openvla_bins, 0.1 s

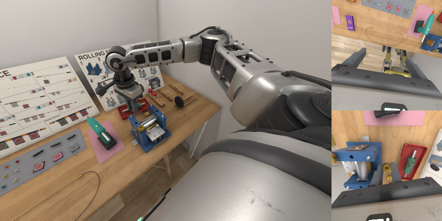R -144 -10 485, 0 69 72, -80 -43 41, 22. L -353 62 90, 0 69 72, 76 -46 45, 110. Base. Head -40 46. Camera 459, 0 -69 -72

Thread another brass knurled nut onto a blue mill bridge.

128 128 122 129 100 100 0 128 128 128 128 128 128 255 128 128 128 128 128
